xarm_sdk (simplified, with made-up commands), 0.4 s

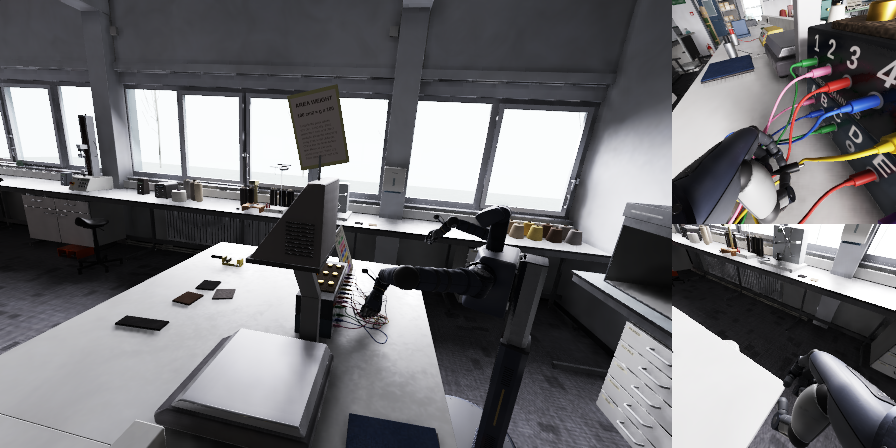R 459 -361 222, 30 37 -88, 64 -76 -10, 7, tips 17 32 106, 18 63 108, 6 43 74, -10 40 66, -22 39 60. L 494 389 31, 42 15 -89, 47 -88 7, 2, tips 17 -34 107, 19 -56 108, 7 -45 64, -10 -43 56, -22 -42 51. Base. Camera -54 1428 761, 55 -79 -25, -81 -59 7
right.set_servo_cartesian([458.8, -360.6, 222.2, -173.3, -27.9, 37.0])
right.set_gripper_position(59)
right.move_thumb(17.3, 31.5, 106.0)
right.move_index(17.9, 62.9, 108.3)
right.move_middle(6.4, 43.4, 74.2)
right.move_ring(-9.9, 40.4, 66.1)
right.move_little(-21.5, 39.2, 59.8)
left.set_servo_cartesian([494.2, 389.5, 31.0, 175.4, -26.4, 30.1])
left.set_gripper_position(14)
left.move_thumb(17.2, -34.0, 106.6)
left.move_index(18.7, -56.4, 108.2)
left.move_middle(6.7, -44.9, 63.6)
left.move_ring(-10.2, -42.8, 56.2)
left.move_little(-22.3, -41.7, 51.5)
base.move(0.0, 0.0, 0.0)

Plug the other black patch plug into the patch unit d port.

right.set_servo_cartesian([458.7, -360.6, 222.2, -173.3, -27.9, 37.0])
right.set_gripper_position(62)
right.move_thumb(17.4, 31.6, 106.1)
right.move_index(18.1, 62.5, 108.3)
right.move_middle(6.4, 43.5, 74.4)
right.move_ring(-9.9, 40.1, 65.5)
right.move_little(-21.3, 39.3, 59.9)
left.set_servo_cartesian([469.4, 377.1, 29.9, 175.4, -26.4, 30.2])
left.set_gripper_position(0)
left.move_thumb(18.2, -39.7, 104.4)
left.move_index(19.7, -51.0, 105.3)
left.move_middle(6.7, -44.9, 63.7)
left.move_ring(-10.3, -42.8, 56.1)
left.move_little(-21.7, -41.8, 51.0)
